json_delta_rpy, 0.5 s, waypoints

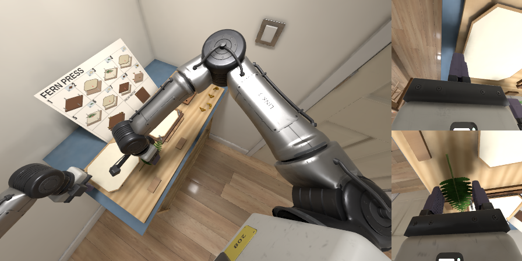R 453 -3 98, 0 0 -100, 93 36 0, 60. L 513 240 70, 0 0 -100, 36 -93 0, 0. Base. Camera 210 -42 605, 36 -31 -88, -65 -76 0

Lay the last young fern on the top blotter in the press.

{"right": {"position": {"x": 138.9, "y": -98.7, "z": -3.9}, "rotation": {"roll": 0.1, "pitch": 0.0, "yaw": 0.0}, "grip": 0.57}, "left": {"position": {"x": -0.1, "y": 0.0, "z": -0.2}}}
